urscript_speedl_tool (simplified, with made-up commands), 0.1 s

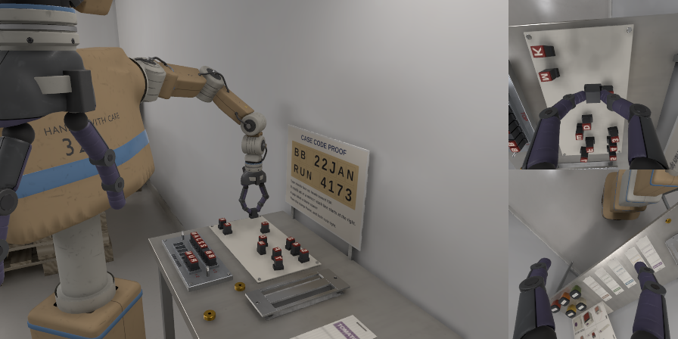R -165 149 305, 0 100 0, 28 0 96, 126, tips 0 -74 146, 0 74 147. L 0 545 1252, 1 100 1, 90 -1 43, 17, tips 0 17 145, 0 -17 146. Base. Camera 630, 0 30 95, 100 0 0

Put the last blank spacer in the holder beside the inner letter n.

right: speedl(in_tool([0.000, 0.000, 0.000, 0.00, 0.00, 0.00]), a=5)
right: rq_move(0)
right: set_thumb([0.000, 0.000, 0.000])
right: set_index([0.000, 0.000, 0.000])
left: speedl(in_tool([-0.085, -0.220, -0.006, 0.00, 0.00, 0.00]), a=5)
left: rq_move(251)
left: set_thumb([0.000, 0.000, 0.000])
left: set_index([0.000, 0.000, 0.000])
set_base([0.000, 0.000, 0.00])
